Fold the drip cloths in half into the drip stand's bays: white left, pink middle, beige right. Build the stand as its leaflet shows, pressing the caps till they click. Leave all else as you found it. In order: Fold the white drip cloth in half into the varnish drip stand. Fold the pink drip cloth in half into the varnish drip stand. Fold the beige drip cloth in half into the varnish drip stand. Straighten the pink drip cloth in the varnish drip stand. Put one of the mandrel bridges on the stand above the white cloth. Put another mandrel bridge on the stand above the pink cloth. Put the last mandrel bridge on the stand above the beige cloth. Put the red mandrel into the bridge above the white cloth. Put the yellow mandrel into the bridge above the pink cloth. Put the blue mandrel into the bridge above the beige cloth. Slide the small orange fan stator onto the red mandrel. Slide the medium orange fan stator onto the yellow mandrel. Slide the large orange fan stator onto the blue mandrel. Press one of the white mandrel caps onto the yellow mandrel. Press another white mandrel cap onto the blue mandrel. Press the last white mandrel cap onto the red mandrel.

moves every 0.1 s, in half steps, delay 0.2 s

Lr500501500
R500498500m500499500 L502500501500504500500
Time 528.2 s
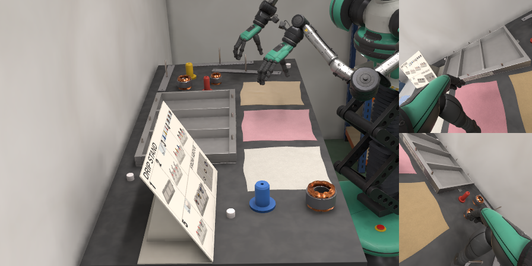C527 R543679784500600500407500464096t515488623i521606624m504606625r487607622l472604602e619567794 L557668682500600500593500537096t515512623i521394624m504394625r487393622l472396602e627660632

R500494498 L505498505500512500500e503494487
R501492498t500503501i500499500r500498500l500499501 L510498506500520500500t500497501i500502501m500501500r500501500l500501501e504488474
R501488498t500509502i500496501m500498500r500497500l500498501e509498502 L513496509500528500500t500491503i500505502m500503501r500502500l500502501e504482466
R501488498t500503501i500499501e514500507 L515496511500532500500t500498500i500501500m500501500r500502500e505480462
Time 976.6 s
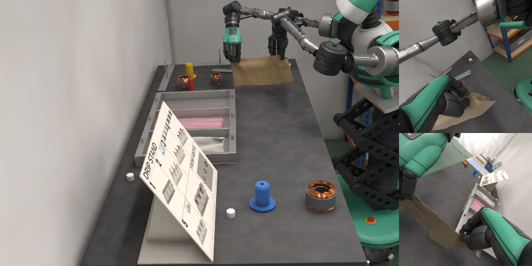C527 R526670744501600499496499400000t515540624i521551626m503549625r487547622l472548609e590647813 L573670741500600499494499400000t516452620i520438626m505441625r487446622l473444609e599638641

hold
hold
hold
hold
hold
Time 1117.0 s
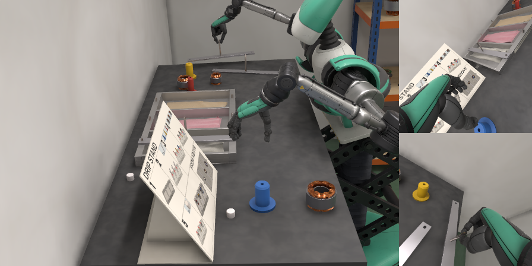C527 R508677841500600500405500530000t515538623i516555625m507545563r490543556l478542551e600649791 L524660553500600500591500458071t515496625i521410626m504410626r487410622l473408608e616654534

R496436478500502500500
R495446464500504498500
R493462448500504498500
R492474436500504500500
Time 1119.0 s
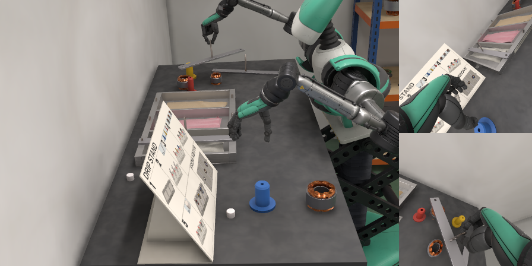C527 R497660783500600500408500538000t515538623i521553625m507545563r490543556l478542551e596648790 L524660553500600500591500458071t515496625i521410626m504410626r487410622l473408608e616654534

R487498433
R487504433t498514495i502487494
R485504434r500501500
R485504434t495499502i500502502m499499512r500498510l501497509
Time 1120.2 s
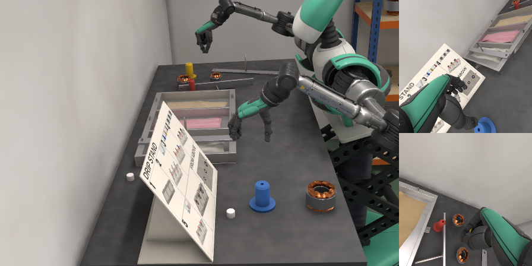C527 R491661755500600499408500540000t515541624i518551625m506544572r490541564l479539558e582645787 L524660553500600500591500458071t515496625i521410626m504410626r487410622l473408608e617653534

Rm500500497
Rm500500497r500501498l500501498
Rm500500499l500500499
hold
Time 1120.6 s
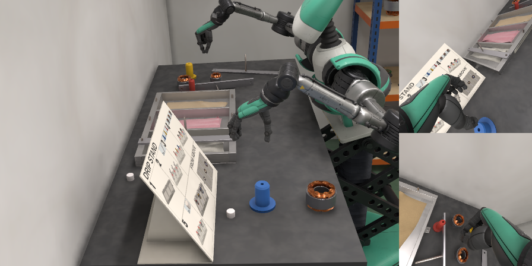C527 R491661755500600499408500540000t515540624i517552626m506544568r490541560l479540554e582645787 L524660553500600500591500458071t515496625i521410626m504410626r487410622l473408608e617653534

Rl500500501
Ri500497499r500500501
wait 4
Rt500503499
hold
hold
hold
Rt500498500i500504501m500499504
Rt499484502i499522503m499500520r500500501
Rt499468503i503538502m499517544r500500502l500499501
Rt500454499i505542498m500550550r500498503l501499503
Rt501464497i506532495m501560534r500498503l500499504
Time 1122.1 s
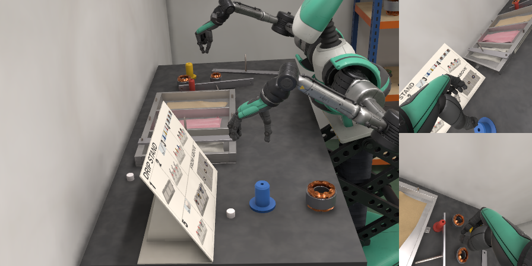C527 R491661755500600499408500540008t514531626i516566628m506542582r490541561l479540555e582645787 L524660553500600500591500458071t515496625i521410626m504410626r487410622l473408608e617653534

Rt501478495i505518495m501544511r500499503
Ri503507498m501520500
Ri501503500
Rt500499500i500500501m500502500r500501501
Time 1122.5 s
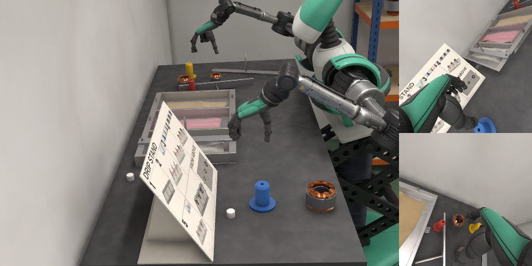C527 R491661755500600499408500540096t515489623i523605624m506603626r490539565l478539559e582645787 L524660553500600500591500458071t515496625i521410626m504410626r487410622l473408608e617653534

hold
Ri500499500
hold
hold
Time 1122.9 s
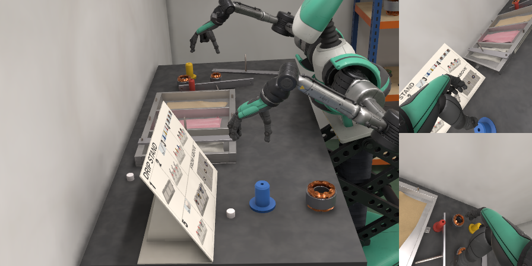C527 R491661755500600499408500540096t515487623i524605624m506607625r490540566l478539559e582645787 L524660553500600500591500458071t515496625i521410626m504410626r487410622l473408608e617653534

R500502502500494500500t500502501i500500501m500499500
R500504502500486500500t500503501i500497501m500497500
R501506504500476500500t500503501i500495502m500498500
R501506506500470500500t500508502i500492501m500496500r500500498l501500499
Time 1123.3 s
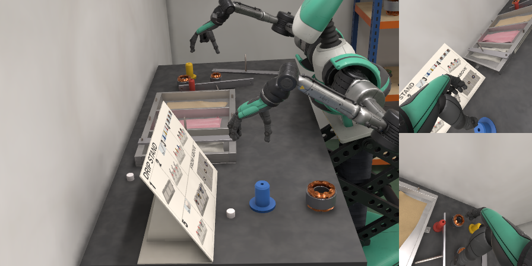C527 R491661756500600499407500538096t515488623i524606624m506606625r490540566l478539559e583646787 L524660553500600500591500458071t515496625i521410626m504410626r487410622l473408608e617653534

R501508506500466500500t500504501i500500499m500496500r499500500l501500500
R501510506500466502500t500505501i500501499r499500500
R501510506500466502500t500500499i500501500r500500501l500500501
R503510505500466500500t500503499i500496500m500495500
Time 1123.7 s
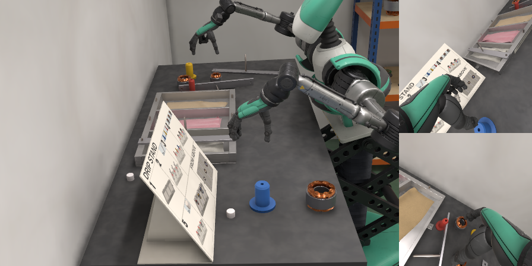C527 R491663757501600500401501515090t515495625i524599626m506601625r490540566l479539559e588647788 L524660553500600500591500458071t515496625i521410626m504410626r487410622l473408608e617653534

R503510505500466500500
R503512505502468500500t500504500i500497500m500495500
R503512503502468500500i500500499m500499500
R503512503500466500500t500509501i500497500m500496500r500500498l500500499
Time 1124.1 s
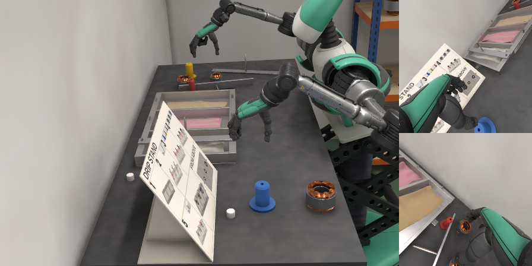C527 R492665758500600500401500489083t515498624i524595626m506596625r490540566l479539560e590647789 L524660553500600500591500458071t515496625i521410626m504410626r487410622l473408608e617653534

R503512503500466500500t500504500i500496500m500495500r499500500l501500500
R503512503500468500500t500504500i500497500m500498500r499500500l501500500
R502514501500468500500t500509500i500494501m500495500r500500498l500500499
R502514501500466500500t500503500i500496500r501500500l500500501
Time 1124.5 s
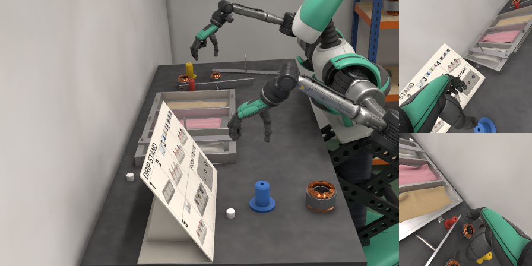C527 R492668758500600501406501465072t515504625i524592625m506592625r490540566l479539559e591648789 L524660553500600500591500458071t515496625i521410626m504410626r487410622l473408608e617653534

R502514501500466500500t500501500i500496500m500495500l500500501
R502514501500466500500t500501500i500497500m500495500
R504516501502466500500t500499500i500501500m500499500
R504516499502468500500t500505500i500498500m500498500l500500499
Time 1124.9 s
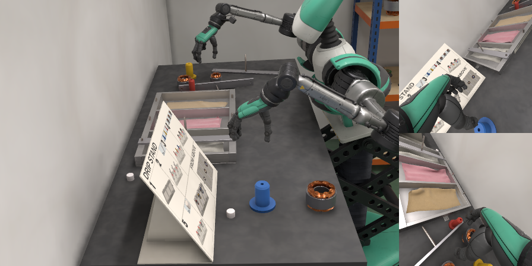C527 R493671759500600501416500445063t515509625i524587626m506587625r490540565l479539560e590648789 L524660553500600500591500458071t515496625i521410626m504410626r487410622l473408608e617653534

R504516499501468498500t500501500i500499500m500498500l500500499
R504516499503466497500t500503500i500496500m500495500l501500500
R504516499504466499500t500504500i500496500m500495500
R504518499504468499500i500496500m500495500
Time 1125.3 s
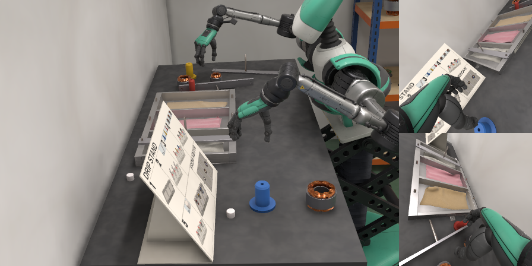C527 R494675759501600502435502424058t515511625i524585626m506584625r491540566l479539559e586649788 L524660553500600500591500458071t515496625i521410626m504410626r487410622l473408608e617653534

R503518497503468497500t500503500i500495500m500496500
R506520499503466497500t500504500i500495500m500495500e482496494
R506520499504466499500t500504500i500495500
R506518499502468500500t500503499i500498499
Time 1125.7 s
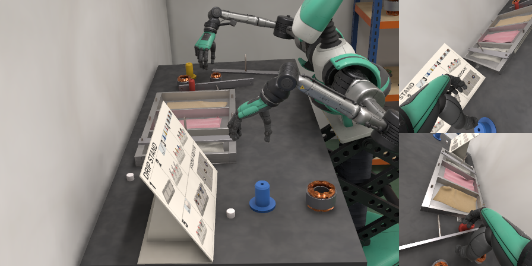C527 R495678758501600504453504412049t515515625i524580626m506578625r491540566l479539560e583650787 L524660553500600500591500458071t515496625i521410626m504410626r487410622l473408608e617653534

R507522496501468498500t500510498i500495499m500495498r499500498l500500498
R507522496503466497500t500503500i500495500m500496500r499500500l499500500
R505522497504466499500t500503500
R507522494504466499500t500501501i500496501m500497501l500500501
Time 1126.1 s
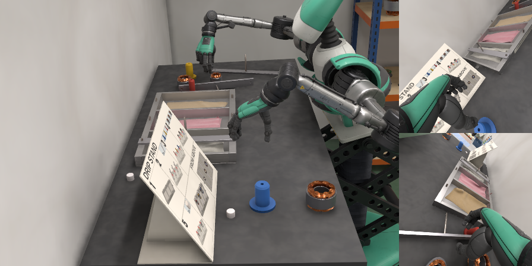C527 R496683758500600506480506402035t515523624i523574625m506572624r490540565l479539559e578650786 L524660553500600500591500458071t515496625i521410626m504410626r487410622l473408608e617653534

R507522494503466497500t500502500i500499500m500499500
R507522494503468497500t500508499i500496499m500496499r500500498l501500498
R505518497502474500500t500502500i500497500m500498500r500500501l501500500
R506514499502482500500t500504499i500496499m500497499r501500500
